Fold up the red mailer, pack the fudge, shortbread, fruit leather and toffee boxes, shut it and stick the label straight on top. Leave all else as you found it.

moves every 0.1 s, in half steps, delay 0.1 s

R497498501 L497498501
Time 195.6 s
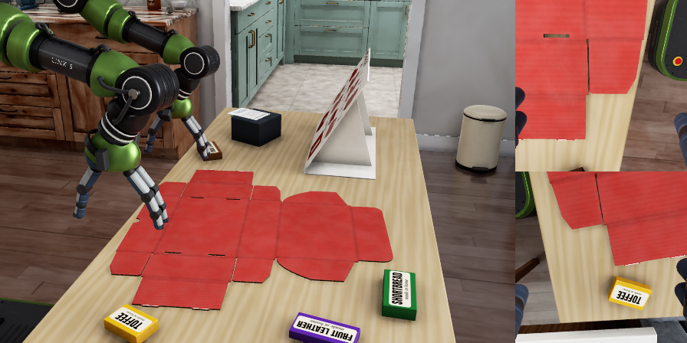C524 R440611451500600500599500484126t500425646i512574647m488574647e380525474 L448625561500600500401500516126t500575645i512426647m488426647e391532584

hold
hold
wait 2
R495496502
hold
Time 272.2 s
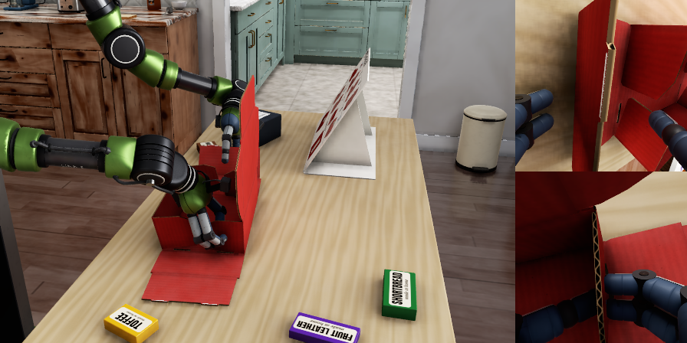C524 R481644484544589492477503403000t500495626i512510629m488509630e369574463 L479638565494575434493434425084t500552645i512450647m488450646e414566587

L494504464
L495500466i500499500
L495496466t500501500i500497500m500498500
L496486471496500501500
L496476475492500497500t500502500i500496500m500496500
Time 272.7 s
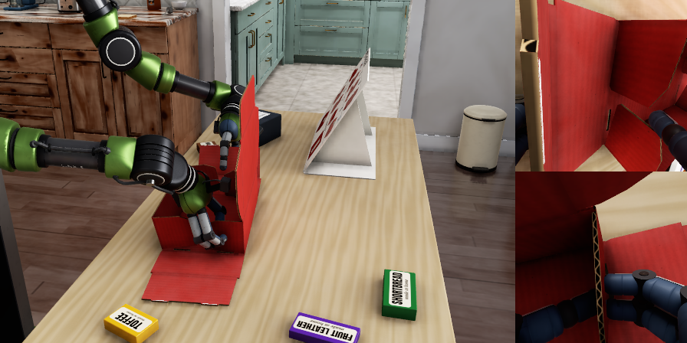C524 R481644484544589492477503403000t500495626i512510629m488509630e369574463 L478638558494575434493434425085t500552646i512450647m488450646e411567584

L494466476490500492500
L492462476488500485500t500504500i500497500m500496500
L485456469486500480500t500503500i500498500
L484450462485502476500t500504500i500497500m500497500
L483448453484502479500
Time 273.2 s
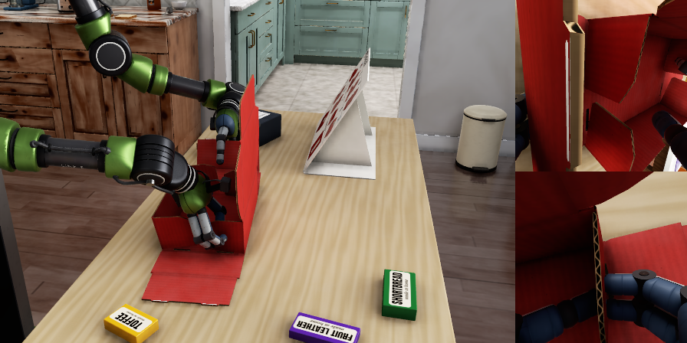C524 R481644484544589492477503403000t500495626i512510629m488509630e369574463 L477632554498571430489430429094t500555646i512444646m488445646e405569582

L485450446485502484500
L488460438486502491500m500501501
L491470435i500504501
L493482449i500506502
Li500509502m500505501
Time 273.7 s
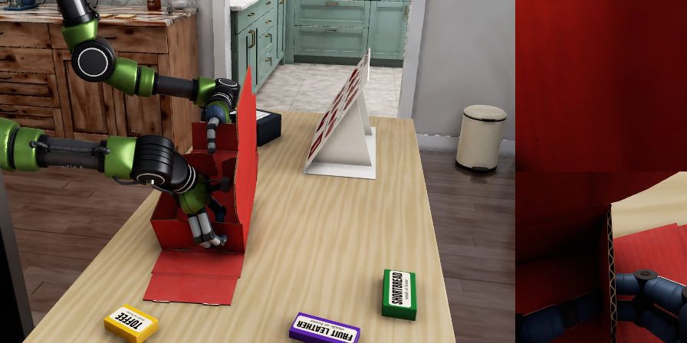C524 R481644484544589492477503403000t500496625i512511630m488509630e369574463 L475623543505565424481426435105t500557646i512434644m488437645e396572577

Li500515503m500511502
Li500519504m500514503
Li500522504m500517503
L500502489i500513504m500510503
L502504505496502499500t500492500i500515504m500512503
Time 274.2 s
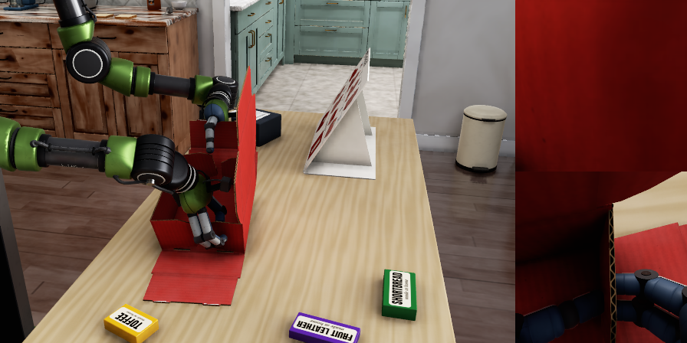C524 R481644484544589492477503403000t500496625i512511630m488509630e369574463 L474622541505566425481427434109t500557646i512430644m488433644e395572577

L505506523499500497500t500483501i500520505m500518504
L508506543504500499500t500475500i500527505m500526504
L510498557509500503500t500475498i500529504m500527503
L512474574519498513500t500479496i500528500m500525500
L517450589529496521500t500485495i500522497m500519497
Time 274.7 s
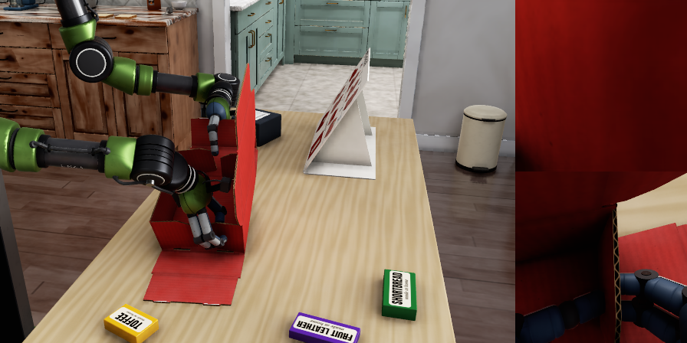C524 R481644483544589492477503403000t500496625i512511630m488509630e369574463 L475622547505569427482429432060t500531645i512452649m488455649e396572578

Rt500511494m500487493 L521438603532488522500t500491497i500516497m500513497
L525444609532480518500t500493497i500511497m500510497
L530478617528476510500t500497498i500510498m500509498
L537514622522478504500t500499494i500504499m500504499
L533558605516490502500t500501494i500505494m500505494
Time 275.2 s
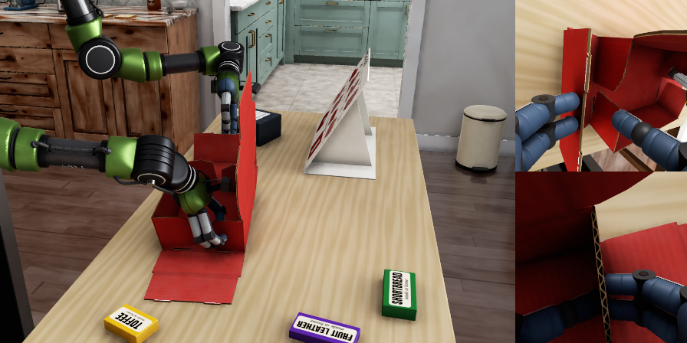C524 R481644484544589492478503403000t500496626i512509630m488510630e369574463 L481615571503583444499444417026t500517639i512475645m488475645e401570583

L523584578510500501500t500513493i500496487m500496487
L511572546506506502500t500521500i500487494m500487494
Lt500521505i500483502m500483502
L500516506
Rt500512492i500487494
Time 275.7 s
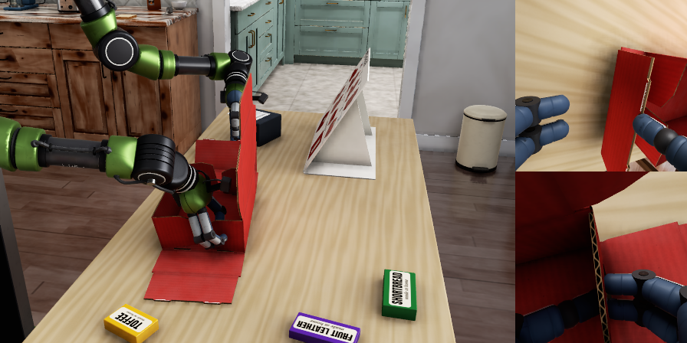C524 R481644484544589492478502403000t500496626i512509630m488510630e369574463 L484626582502585447499447415060t500539639i512462640m488462640e408567589

hold
hold
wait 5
L481494483485492499500t500507506i500493506m500493506
L465492468475486499500t500504505i500496505m500496505
L454502456470488500500t500511504i500490504m500489504
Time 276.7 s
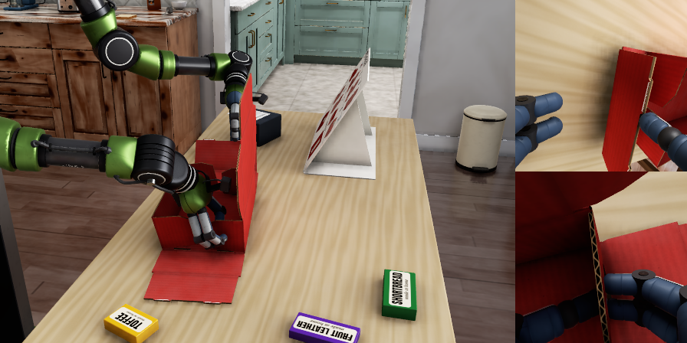C524 R481644484544589492478502403000t500496626i512509630m488510630e369574463 L483626581503583445500445417072t500545643i512456644m488456644e406568588

L458516451475494499500i500492501m500492501
L464528451480500501500t500507501
L469536449482504502500t500502500i500498500m500498500
L472534448484508503500t500504500i500497500m500497500
L473530444487510502500t500503500i500497500
